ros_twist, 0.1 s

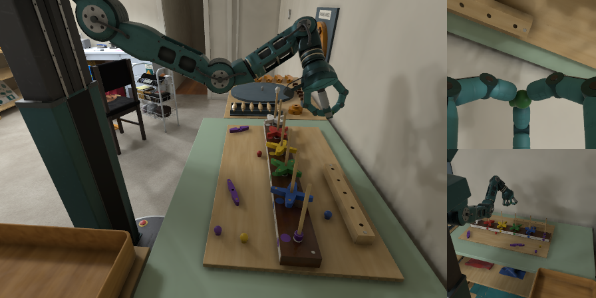R 706 -16 199, 42 -7 -90, 17 98 0, 14, tips 0 -15 135, 13 8 136, -14 8 136. Base. Camera 476 -694 476, -10 85 -51, 99 11 -1

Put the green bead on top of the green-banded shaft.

twist: {linear: {x: -0.024, y: -0.021, z: 0.002}, angular: {x: 0.21, y: -0.44, z: -0.51}}
gripper: {position: 0.000}
thumb: {thumb_x: 0.000, thumb_y: 0.000, thumb_z: 0.000}
index: {index_x: 0.000, index_y: 0.000, index_z: 0.000}
middle: {middle_x: 0.000, middle_y: 0.000, middle_z: 0.000}
cmd_vel: {linear: {x: 0.000, y: 0.000}, angular: {z: 0.00}}
